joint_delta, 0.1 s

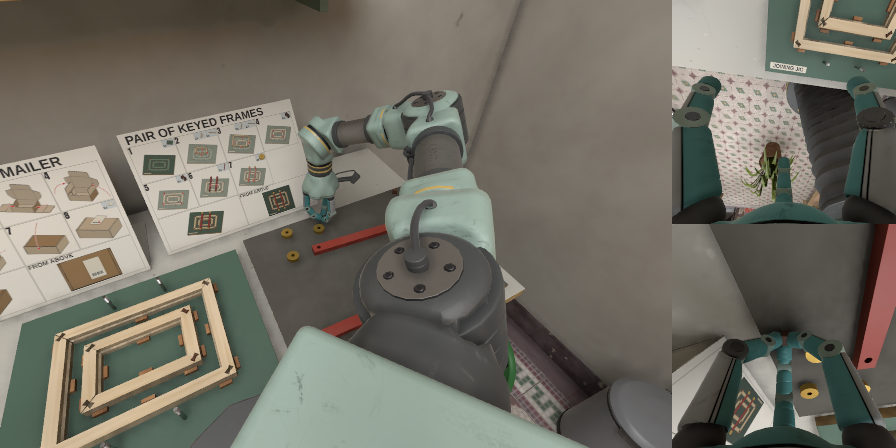R joints 69 83 -93 76 -109 78 54, 359 -642 27, 0 0 -100, -10 99 0, 3, tips 0 -10 146, 9 6 147, -6 4 146. L joints 108 27 -94 108 -108 109 -45, 444 85 279, 0 0 -100, 0 -100 0, 142, tips 0 82 147, 71 -41 147, -71 -41 147. Torso joints 440. Base. Head -65 44. Camera 60 -77 619, 30 -65 -70, -91 -42 0

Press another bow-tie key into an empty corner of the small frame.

R500500500500500500500498t500505498i494495496m504498497 B500500500
